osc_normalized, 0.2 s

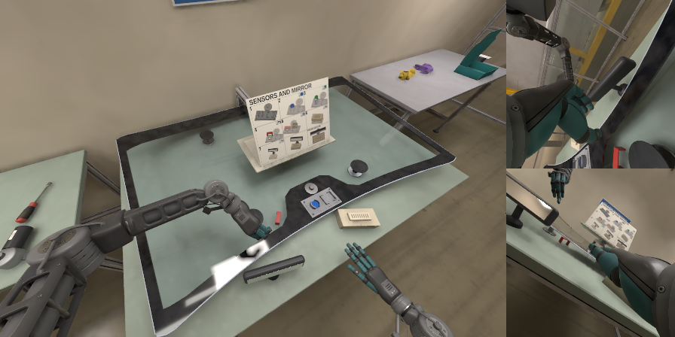R 343 -386 883, 44 27 -86, 73 45 51, 29, tips 56 104 75, 27 144 97, 4 152 105, -17 145 97. L 440 1 1024, 22 -48 -85, 81 58 -12, 43, tips 16 -19 124, 21 -76 125, 4 -78 125, -12 -78 122. Base. Camera 234 6 1654, 60 5 -80, 8 -100 0

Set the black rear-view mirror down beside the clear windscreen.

[0.000, 0.000, 0.000, 0.000, 0.000, 0.000, 0.39, 0.000, 0.000, 0.000, 0.000, 0.000, 0.000, 0.000, 0.000, 0.000, 0.000, 0.000, 0.000, -0.250, -0.117, -0.047, -0.048, 0.023, -0.137, 0.17, 0.001, -0.023, -0.002, 0.000, 0.000, 0.000, 0.000, 0.000, 0.000, 0.000, 0.000, 0.000, 0.000, 0.000, 0.000]
